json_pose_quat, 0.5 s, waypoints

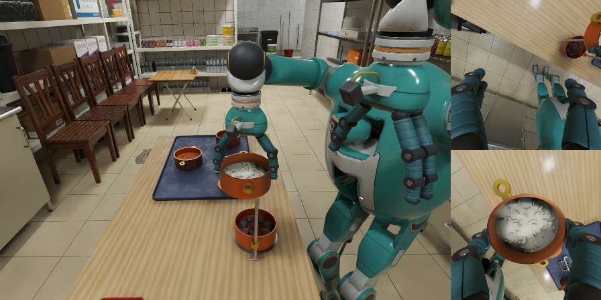R 516 59 276, 0 1 -100, 70 -71 -1, 113, tips 0 -64 147, 12 65 148, -12 66 147. L 424 291 387, 0 0 -100, -1 -100 0, 126, tips 0 75 145, 12 -74 147, -12 -74 147. Base. Camera 750 528 593, -33 -83 -46, -92 38 -3
{"right": {"position": [0.516, 0.059, 0.276], "rotation": [0.004, -0.925, -0.381, -0.002], "gripper": 0.113, "thumb": [0.000, -0.064, 0.147], "index": [0.012, 0.065, 0.148], "middle": [-0.012, 0.066, 0.147]}, "left": {"position": [0.424, 0.291, 0.387], "rotation": [0.002, 1.000, -0.004, -0.001], "gripper": 0.126, "thumb": [0.000, 0.075, 0.145], "index": [0.012, -0.074, 0.147], "middle": [-0.012, -0.074, 0.147]}, "base": [0.000, 0.000, 0.000]}

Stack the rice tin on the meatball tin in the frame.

{"right": {"position": [0.516, 0.058, 0.278], "rotation": [0.004, -0.925, -0.380, -0.003], "gripper": 0.098, "thumb": [0.000, -0.043, 0.149], "index": [0.012, 0.049, 0.150], "middle": [-0.012, 0.046, 0.150]}, "left": {"position": [0.424, 0.291, 0.388]}, "base": [-0.042, 0.020, -0.087]}
